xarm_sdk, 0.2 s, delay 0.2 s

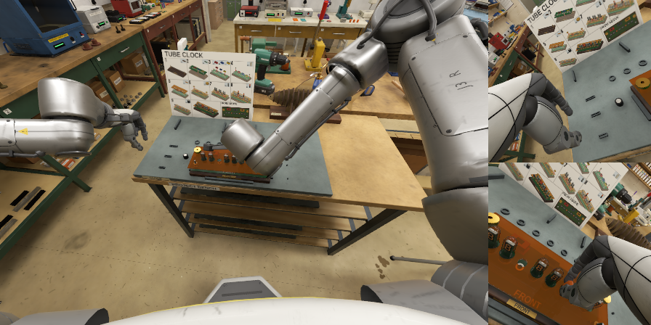R 539 -24 86, 4 0 -100, 98 -19 4, 0, tips 17 41 133, 17 61 135, 7 49 68, -11 47 60. L 567 298 163, 0 0 -100, -100 1 0, 17, tips 15 -28 134, 16 -76 136, 7 -47 80, -11 -44 71. Base. Head -4 50. Camera 129 -4 551, 64 -5 -76, -7 -100 0
right.set_servo_cartesian([538.7, -24.2, 86.0, 177.7, -0.3, 78.9])
right.set_gripper_position(0)
right.move_thumb(17.0, 41.0, 133.4)
right.move_index(17.4, 61.4, 134.8)
right.move_middle(6.8, 48.6, 67.8)
right.move_ring(-10.8, 47.0, 60.3)
left.set_servo_cartesian([567.1, 298.0, 162.7, 179.9, 0.2, -90.4])
left.set_gripper_position(140)
left.move_thumb(14.9, -28.2, 134.0)
left.move_index(16.2, -76.3, 136.2)
left.move_middle(6.8, -46.8, 80.3)
left.move_ring(-10.8, -43.7, 71.0)
base.move(0.0, 0.0, 0.0)
head.move(-4.1, 49.8)

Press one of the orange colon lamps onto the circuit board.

right.set_servo_cartesian([538.0, -25.4, 72.5, 178.2, 0.0, 78.9])
right.move_thumb(22.0, 78.0, 113.4)
right.move_index(25.3, 24.4, 112.9)
right.move_middle(6.7, 48.3, 67.4)
right.move_ring(-10.8, 47.1, 60.3)
left.set_servo_cartesian([568.5, 298.1, 161.8, 179.8, 0.2, -90.5])
left.set_gripper_position(142)
left.move_thumb(14.8, -28.3, 134.1)
left.move_index(16.4, -76.3, 135.9)
left.move_middle(6.8, -46.8, 79.6)
left.move_ring(-10.8, -43.7, 70.4)
